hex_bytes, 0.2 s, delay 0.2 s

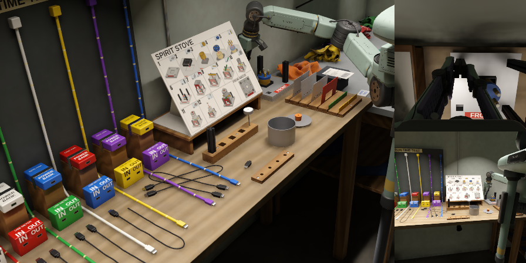R 140 728 1833, -19 97 16, 65 0 76, 19. Base. Camera 1703, -4 49 87, 100 8 0

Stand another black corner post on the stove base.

800800800800800800C13800800800
